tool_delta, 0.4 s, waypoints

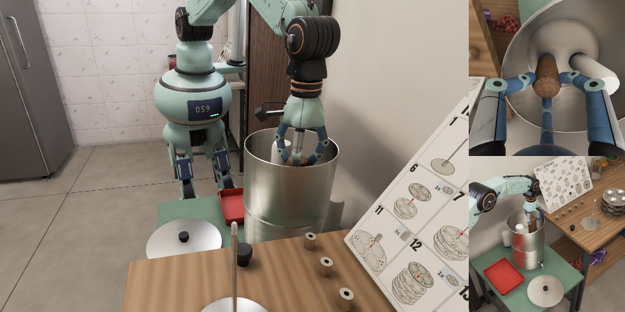R 140 293 545, 0 100 0, 31 0 95, 43, tips 0 -29 146, 25 15 146, -26 15 146. Base. Camera 1179, 0 46 89, 100 0 0

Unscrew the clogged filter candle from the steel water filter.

R500500501500500440491t500499500i501501500m499501500
